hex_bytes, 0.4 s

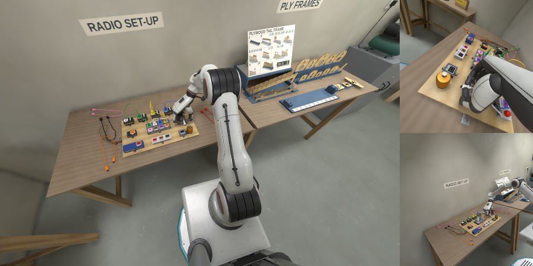R -106 701 585, 8 98 -20, -94 1 -35, 1, tips 26 50 154, 26 80 155, 9 64 89, -14 61 80, -31 59 72. Base. Camera 715, 0 81 58, 100 0 0

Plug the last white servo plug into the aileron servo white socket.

7DE7FF81C800800800FD080C7D18077FB833807800800800800800800800800800800800800
